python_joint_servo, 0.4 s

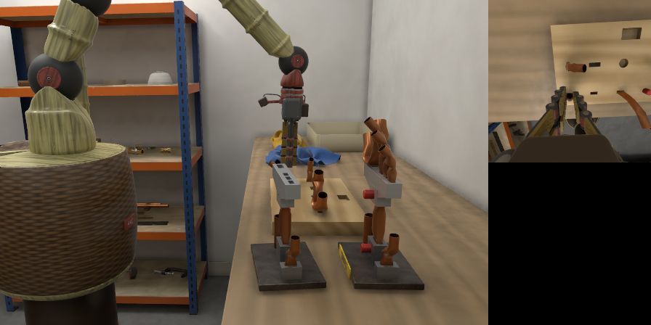R joints -20 25 29 81 0 46 13, 606 214 97, -4 -1 -100, 12 -99 0, 14. Torso joints 260. Camera 691 -920 345, -18 96 -22, 98 18 -2
arm.servo_j([-0.352, 0.428, 0.512, 1.422, 0.006, 0.811, 0.225])
arm.gripper.move(0.014)
torso.move(0.260)

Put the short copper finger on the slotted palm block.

arm.servo_j([-0.352, 0.408, 0.501, 1.428, 0.005, 0.836, 0.224])
arm.gripper.move(0.000)
